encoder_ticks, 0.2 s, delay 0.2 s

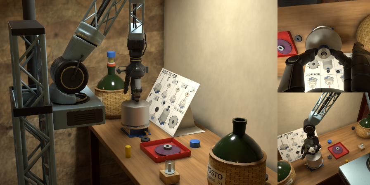R joints -1 30 45 127 -36 35 -13, 449 315 198, -1 1 -100, 8 100 1, 34, tips 0 -29 175, 30 103 173, 0 28 178, -30 95 176. Torso joints 491. Camera -205 -1573 774, 32 91 -27, 94 -34 0
2038,2390,2555,3497,1641,2451,1894,34,0,-29,175,30,103,173,0,28,178,-30,95,176,491

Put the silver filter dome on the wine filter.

2037,2398,2554,3500,1625,2446,1908,19,0,-9,168,30,108,170,0,-3,166,-30,94,176,491
